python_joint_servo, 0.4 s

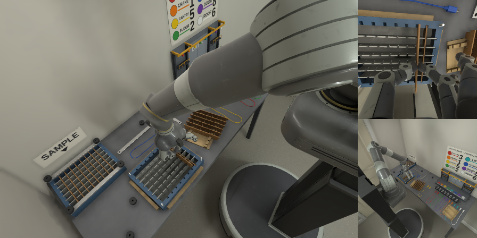R joints -74 60 -44 107 41 50 80, 457 296 884, -2 -11 -99, -6 -99 11, 0, tips 0 -12 175, 30 94 177, 0 9 178, -30 95 176. Torso joints 884. Base. Camera 165 565 1556, 43 -47 -77, -79 -61 -7
arm.servo_j([-1.297, 1.049, -0.772, 1.863, 0.719, 0.870, 1.393])
arm.gripper.move(0.000)
arm.move_thumb(0.000, -0.012, 0.175)
arm.move_index(0.030, 0.094, 0.177)
arm.move_middle(0.000, 0.009, 0.178)
arm.move_ring(-0.030, 0.095, 0.176)
torso.move(0.884)
base.move(0.000, 0.000, 0.000)

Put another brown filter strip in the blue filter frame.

arm.servo_j([-1.284, 1.057, -0.754, 1.864, 0.746, 0.847, 1.381])
arm.move_thumb(0.000, 0.001, 0.169)
arm.move_middle(0.000, -0.012, 0.167)
arm.move_ring(-0.030, 0.094, 0.176)
